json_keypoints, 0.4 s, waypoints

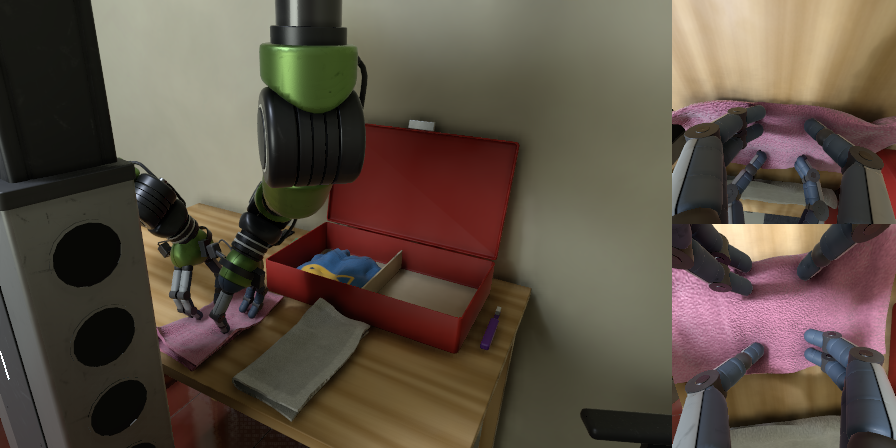R 190 49 22, 3 23 -97, 99 10 6, 44, tips 0 -31 145, 12 30 147, -12 30 147. L 180 128 23, -3 -24 -97, 99 11 -6, 43, tips 0 31 145, 12 -28 146, -12 -30 147. Base. Camera -294 -544 527, 74 56 -39, 61 -79 2
{"right": {"points": [186.0, 20.7, 139.0, 158.0, 45.6, 20.6, 221.7, 52.1, 24.2], "thumb": [0.0, -31.0, 145.5], "index": [11.5, 30.3, 146.7], "middle": [-11.5, 30.1, 146.6]}, "left": {"points": [183.6, 157.0, 139.0, 211.5, 131.6, 20.8, 148.6, 124.9, 24.3], "thumb": [0.0, 31.2, 145.3], "index": [11.5, -28.2, 145.9], "middle": [-11.5, -30.2, 146.7]}, "base": [0.0, 0.0, 0.000]}

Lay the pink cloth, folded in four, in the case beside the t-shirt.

{"right": {"points": [185.1, 20.8, 136.9, 159.9, 46.1, 18.5, 219.1, 51.8, 22.2], "thumb": [0.0, -26.4, 144.7], "index": [11.5, 26.4, 146.2], "middle": [-11.5, 26.8, 146.0]}, "left": {"points": [183.6, 157.1, 136.2, 209.9, 131.8, 18.1, 150.5, 125.4, 21.4], "thumb": [0.0, 26.7, 144.6], "index": [11.5, -26.9, 146.3], "middle": [-11.5, -26.2, 146.2]}, "base": [0.0, 0.1, 0.000]}
